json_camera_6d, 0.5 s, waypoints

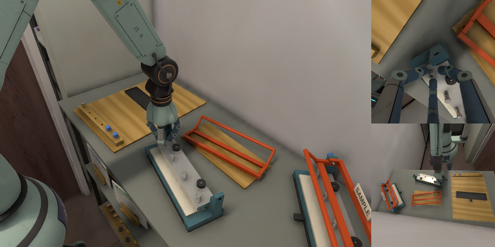R -70 50 793, -1 76 65, 84 37 -41, 23, tips 0 -20 146, 17 10 147, -17 10 146. Base. Camera 614, 3 -78 -63
{"arm": {"position": [-0.070, 0.050, 0.793], "rotation": [0.548, -0.539, 0.640, 0.836, 0.367, -0.408], "gripper": 0.023, "thumb": [0.000, -0.020, 0.146], "index": [0.017, 0.010, 0.147], "middle": [-0.017, 0.010, 0.146]}, "base": [0.000, 0.000, 0.000]}

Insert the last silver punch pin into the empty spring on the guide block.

{"arm": {"position": [-0.074, 0.038, 0.782], "rotation": [0.555, -0.533, 0.638, 0.831, 0.377, -0.409], "gripper": 0.026, "thumb": [0.000, -0.021, 0.146], "index": [0.018, 0.011, 0.147], "middle": [-0.019, 0.011, 0.147]}, "base": [0.000, 0.000, 0.000]}
